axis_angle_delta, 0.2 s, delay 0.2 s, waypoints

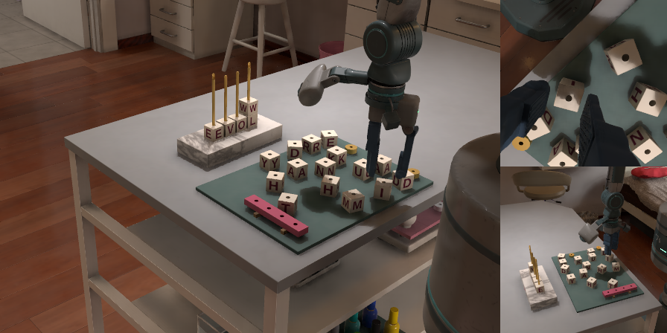R 392 -55 66, 1 0 -100, 80 59 1, 36. Base. Camera -387 827 679, 70 -53 -47, -59 -81 2

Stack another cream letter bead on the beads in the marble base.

position: -0.3 0.1 -3.5; rotation: -0.10 0.99 -0.05 0.1
base: 0.0 0.0 0.0
